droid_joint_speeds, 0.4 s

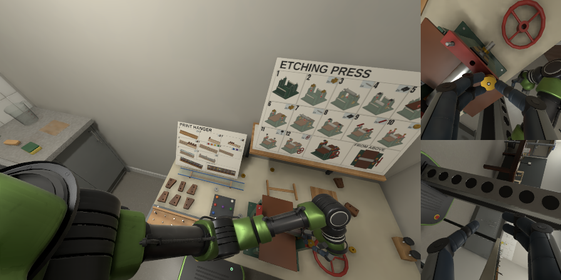R joints 81 -10 74 -1 -99 148, 45 -308 824, -48 82 -31, -41 10 91, 39, tips 0 -29 145, 12 28 146, -12 28 146. L joints -64 33 73 38 -92 113, 281 -342 1054, 0 1 -100, -74 -67 0, 14, tips 0 15 143, 12 -18 146, -12 -14 145. Torso joints 774. Base. Camera 106 17 1776, 62 17 -77, 26 -97 0

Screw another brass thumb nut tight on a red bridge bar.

[0.00, 0.01, -0.01, 0.00, 0.00, 0.00, 0.69, 0.000, 0.000, 0.000, 0.000, 0.000, 0.000, 0.000, 0.000, 0.000, 0.00, 0.04, -0.08, 0.02, -0.08, -0.14, 1.00, 0.000, 0.000, 0.000, 0.000, 0.004, -0.005, 0.000, 0.000, 0.000, 0.000, 0.000, 0.000, 0.000]
